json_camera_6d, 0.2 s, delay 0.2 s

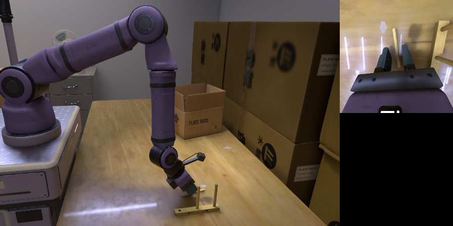R 75 275 928, 51 70 50, 40 32 -86, 28. Camera 605, 2 -94 -34
{"arm": {"position": [0.075, 0.275, 0.928], "rotation": [0.764, -0.635, 0.118, 0.397, 0.318, -0.861], "gripper": 0.028}}

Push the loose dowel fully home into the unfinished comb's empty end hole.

{"arm": {"position": [0.075, 0.284, 0.933], "rotation": [0.763, -0.636, 0.119, 0.399, 0.318, -0.860], "gripper": 0.024}}
